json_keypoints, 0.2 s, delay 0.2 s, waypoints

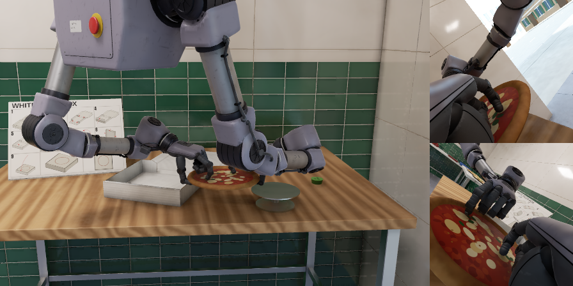R 385 -31 94, -16 38 -91, -35 84 41, 34, tips 15 13 111, 24 80 113, 5 44 74, -11 40 66, -27 38 59. L 266 31 95, 16 -37 -91, -35 84 -41, 33, tips 15 -14 111, 24 -80 112, 5 -43 74, -11 -40 66, -27 -38 59. Base. Camera -529 -830 506, 68 69 -24, 71 -70 0
{"right": {"points": [404.3, -76.7, 203.6, 394.0, -53.9, 83.2, 375.0, -8.4, 105.6], "thumb": [15.3, 12.7, 110.9], "index": [23.8, 79.8, 112.8], "middle": [5.0, 43.8, 74.4], "ring": [-11.3, 40.0, 66.1], "little": [-27.1, 37.8, 59.2]}, "left": {"points": [247.2, 76.0, 205.0, 257.1, 53.4, 84.6, 275.8, 9.0, 106.1], "thumb": [15.3, -13.8, 111.2], "index": [23.8, -79.7, 112.0], "middle": [5.0, -43.5, 74.0], "ring": [-11.3, -40.0, 65.8], "little": [-27.1, -37.7, 59.4]}, "base": [0.0, 0.0, 0.000]}

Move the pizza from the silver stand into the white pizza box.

{"right": {"points": [404.7, -76.4, 204.0, 394.3, -53.4, 83.7, 375.7, -8.6, 105.6], "thumb": [15.4, 13.3, 111.3], "index": [23.9, 79.1, 112.7], "middle": [5.0, 44.3, 74.2], "ring": [-11.5, 39.9, 66.1]}, "left": {"points": [247.6, 76.0, 205.3, 257.2, 53.8, 84.8, 276.2, 8.8, 106.4], "thumb": [14.7, -14.5, 111.2], "index": [24.3, -79.8, 112.1], "middle": [5.0, -43.4, 73.7], "ring": [-11.3, -39.3, 66.2], "little": [-26.9, -38.2, 59.2]}, "base": [0.2, 0.3, 0.000]}
